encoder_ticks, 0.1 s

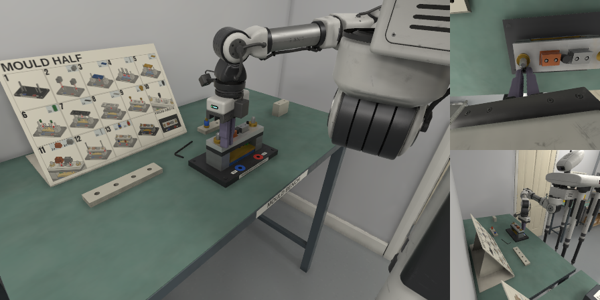R joints 76 102 -85 141 -79 84 53, 546 -20 99, 1 0 -100, 21 -98 0, 8. Torso joints 674. Base. Camera 137 403 418, 60 -62 -51, -70 -71 4
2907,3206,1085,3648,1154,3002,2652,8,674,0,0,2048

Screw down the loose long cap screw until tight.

2901,3246,1072,3650,1168,2965,3011,0,674,0,0,2048
